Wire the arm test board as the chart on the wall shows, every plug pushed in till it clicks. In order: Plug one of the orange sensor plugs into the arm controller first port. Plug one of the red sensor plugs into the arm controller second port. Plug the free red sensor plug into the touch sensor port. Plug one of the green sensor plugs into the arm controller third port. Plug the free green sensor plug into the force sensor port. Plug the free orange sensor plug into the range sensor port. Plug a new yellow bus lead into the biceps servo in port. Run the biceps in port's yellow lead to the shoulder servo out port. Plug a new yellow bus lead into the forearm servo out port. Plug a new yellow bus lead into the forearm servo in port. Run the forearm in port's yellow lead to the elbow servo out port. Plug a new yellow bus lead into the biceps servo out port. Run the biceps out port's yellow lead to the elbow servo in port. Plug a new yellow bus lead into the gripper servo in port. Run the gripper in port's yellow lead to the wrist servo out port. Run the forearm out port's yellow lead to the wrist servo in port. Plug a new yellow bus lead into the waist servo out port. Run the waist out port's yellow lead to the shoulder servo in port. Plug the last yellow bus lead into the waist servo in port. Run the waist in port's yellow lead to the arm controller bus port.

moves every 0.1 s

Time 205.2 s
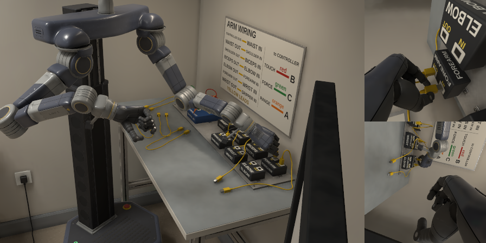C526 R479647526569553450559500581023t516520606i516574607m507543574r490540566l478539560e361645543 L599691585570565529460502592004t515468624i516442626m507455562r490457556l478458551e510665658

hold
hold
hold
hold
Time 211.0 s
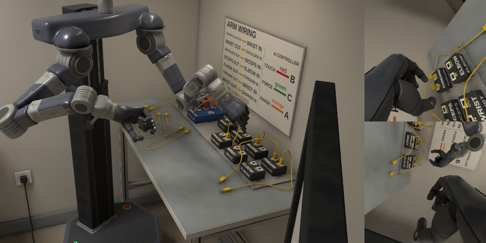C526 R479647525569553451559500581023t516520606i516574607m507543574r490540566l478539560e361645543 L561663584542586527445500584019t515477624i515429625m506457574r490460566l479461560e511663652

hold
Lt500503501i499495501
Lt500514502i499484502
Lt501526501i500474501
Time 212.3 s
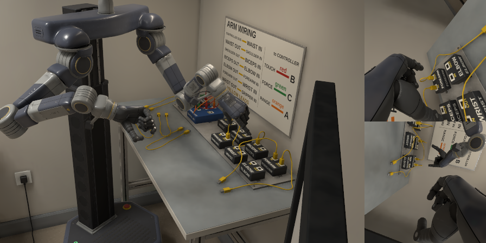C526 R479647526569553451559500581023t516520606i516574607m507543574r490540566l478539560e361645543 L560663583538589525445500584062t515505624i515400625m506457574r490460566l479461560e511663652

L495510489488497516500t500489497i500512498
L493518484485496520500t500488490i500512488
L490529479483495522500t501487483i501514483
L488537476482495523500i501510486
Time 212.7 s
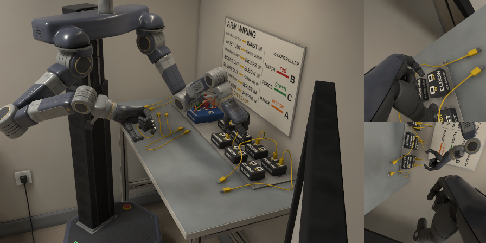C526 R479647526569553450559500581023t516520606i516574607m507543574r490540566l478539560e361645543 L556672575510599507440500580036t516489615i516419615m506456574r490460566l479461560e508664650

L488542477482495521500t500494494i500503497
L489544481484495518500t499493498i500506499m500500498r500500499l500500498
L491542485488497514500t500497498i500503498m500500501r500500501l500501500
L494539489491498509500t500498498i500501497m500500501l500501500
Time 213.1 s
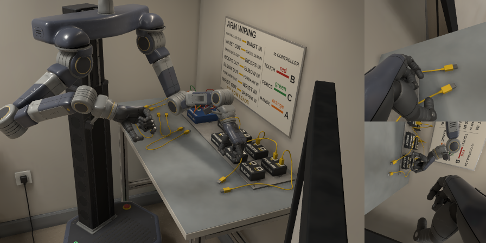C526 R479647526569553451559500581023t516520606i516574607m507543574r490540566l478539560e361645543 L550691565481597485435499576024t516481608i516426609m506456573r490460565l479461559e501669652

L496534494495499504500i500502498m500500501r500500501l500500501
L497528498i500499500
L498516500
hold
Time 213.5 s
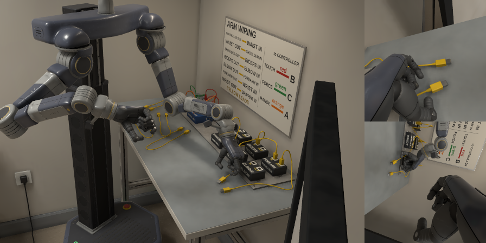C526 R479647526569553451559500581023t516520606i516574607m507543574r490540566l478539560e361645543 L548703563477596481434500576025t516481607i516426608m506456574r490460567l478461560e498671654

hold
L500499501
L500500500t501497500i501503500
L497505497498499502500t501496500i501505500
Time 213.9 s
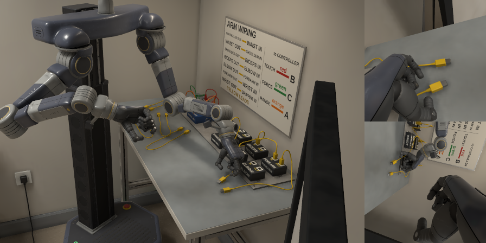C526 R479647526569553451559500581023t516520606i516574607m507543574r490540566l478539560e361645543 L548703562478595480434500575023t516479607i517427608m506456574r490460567l478461560e498671654

L494511494496498504500
L495514495496497504500i500505500
L497513498496497504500t500499500i500505500
L498510500497499503500t500498500i500505500
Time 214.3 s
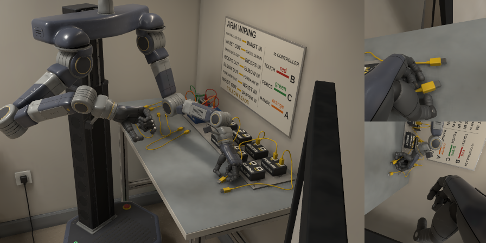C526 R479647525569553451559500581023t516520606i516574607m507543574r490540566l478539560e361645543 L546709560472593474432500573017t517476607i517433608m506457574r490460567l478461560e496672654

L499506501t500497500i500505500
L500503501t501496500i501505500
Lt501496500i501505500
Lt501496500i501505500
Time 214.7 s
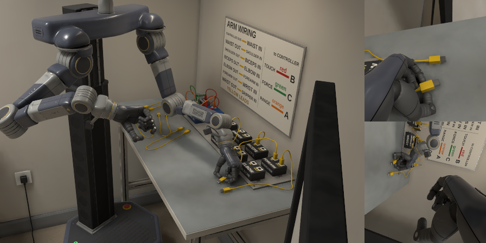C526 R479647526569553451559500581023t516520606i516574607m507543574r490540566l478539560e361645543 L546710560472592474432500573009t518472607i518439608m506457574r490460567l478461560e496672654

Lt500497500i500505500
Lt500497500i500505500
Li500501500
Lt500497498i501504497m500500499r500500499l500500499
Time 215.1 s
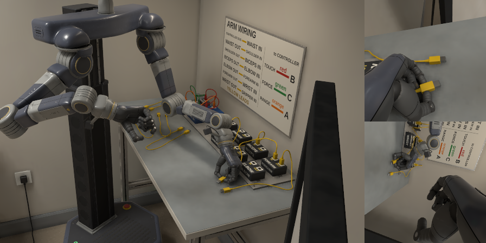C526 R479647526569553451559500581023t516520606i516574607m507543574r490540566l478539560e361645543 L546710560472592474432500573006t518470607i518441609m506457574r490460567l478461560e496672654

Lt501492495i502509494m500500497r500500497l501500497
Lt501487493i503514492
Lt501487494m500500497r500500497l501499497
Lm500500497r500500497l501499497
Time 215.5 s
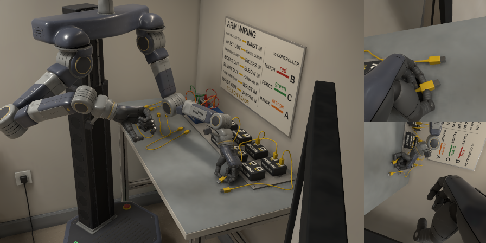C526 R479647526569553451559500581023t516520606i516574607m507543574r490540566l478539560e361645543 L546710560472592474432500573004t518468607i518442608m506457571r490460563l479460556e496672654

Lm500500497r500500497
Lm500500497r500500497l500500498
L500497501
L500489501m500500497r500500497l500500498
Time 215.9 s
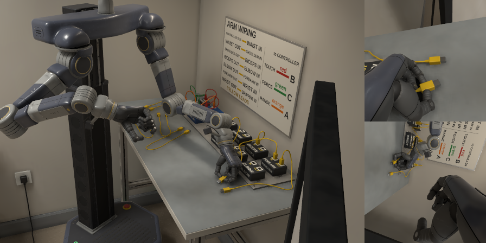C526 R479647525569553451559500581023t516520606i516574607m507543574r490540566l478539560e361645543 L546709559472592474432500573004t518468607i518441608m506457567r490460560l479460554e496672654

L500479500
L500470498m500500497r500499497l500499498
L500462495501500499500
L500454490503501497500
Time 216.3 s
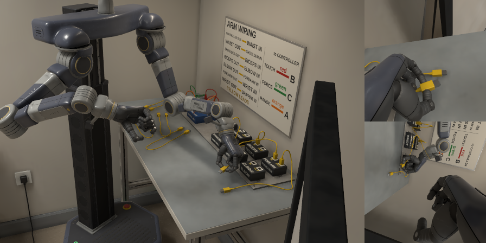C526 R479647526569553450559500581023t516520606i516574607m507543574r490540566l478539560e361645543 L547695558473593475432500573004t518468607i518441609m506456564r491459557l479459552e498670652

L501448485505502495500m500499499r499499499l500499499
L502445481507503492500e528474475
L503444479508504489500
L504446478505503484500m500499499r500498499
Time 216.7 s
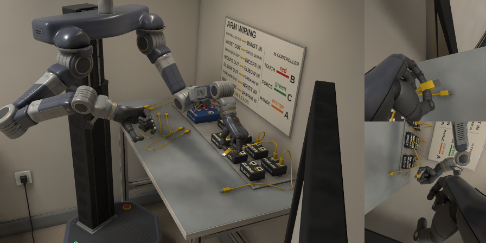C526 R479647525569553450559500581023t516520606i516574607m507543574r490540566l478539560e361645543 L548671549487598485435503576004t518468607i518441609m506456563r490458556l478458551e509660641

L505448478501503479500
L508452479500503475500
L513457482501502473500
L520465489504501472500
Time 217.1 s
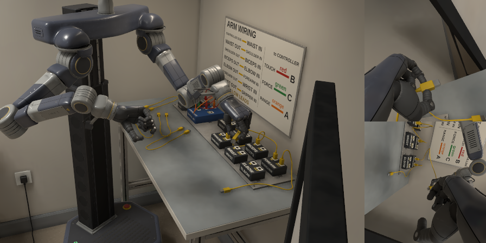C526 R479647525569553450559500581023t516520606i516574607m507543574r490540566l478539560e361645543 L555651540524596487444525579005t518468607i518441609m506455562r490457556l478458551e513651633

L524478499509501472500
L524500513515500475500
L521519524520500479500
L516534529522501485500
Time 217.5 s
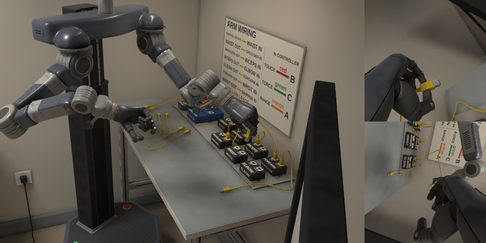C526 R479647525569553451559500581023t516520606i516574607m507543574r490540566l478539560e361645543 L566653546556582508454523586005t518468607i518441609m506455562r490457556l478458551e516649634

L512543530522501490500
L513547529521502494500
L515546528518502495500
L518543526511501495500e499512520
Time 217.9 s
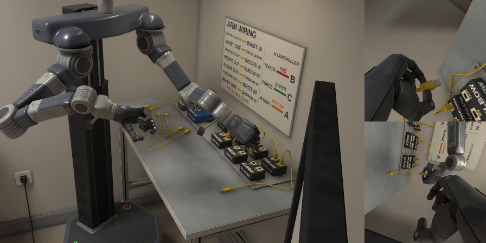C526 R479647525569553451559500581023t516520606i516574607m507543574r490540566l478539560e361645543 L573673559565570529457502590005t518468607i518441609m506455562r490457556l478458551e515655641

L520538522505501495500
L521531519501501497500
L520525515
L518519511
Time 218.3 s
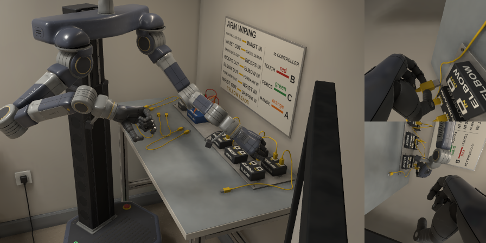C526 R479647526569553451559500581023t516520606i516574607m507543574r490540566l478539560e361645543 L582686566568567530458501591005t518468607i518441609m506455562r490457556l478458551e514659649

L514513508
L507506505
hold
hold
hold
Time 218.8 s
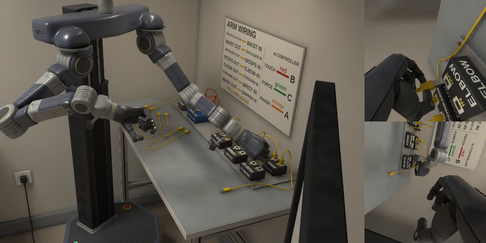C526 R479647526569553451559500581023t516520606i516574607m507543574r490540566l478539560e361645543 L585689568568567530458501591005t518468607i518441609m506455562r490457556l478458551e514659650

L499503502502501501500
L499507502504502502500
L499507502
L499506501501500500500
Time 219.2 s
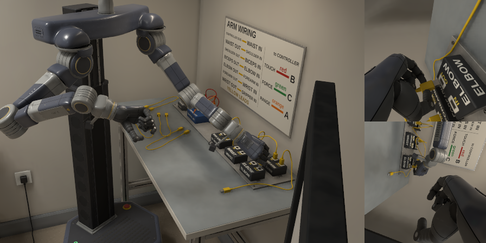C526 R479647525569553451559500581023t516520606i516574607m507543574r490540566l478539560e361645543 L585692568567567532460497592005t518468607i518441609m506455562r490457556l478458551e515659650

L499505502
L500503502
L500502501
L498502501
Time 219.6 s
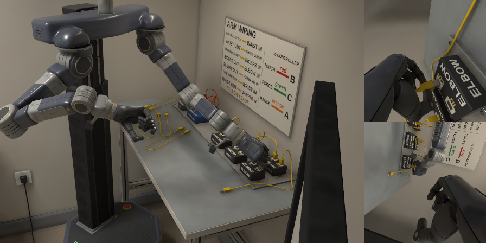C526 R479647526569553451559500581023t516520606i516574607m507543574r490540566l478539560e361645543 L585693568567567532460497591005t518468607i518441609m506455562r490457556l478458551e514659649

L497502500
L496503500
L496504499
L496504500
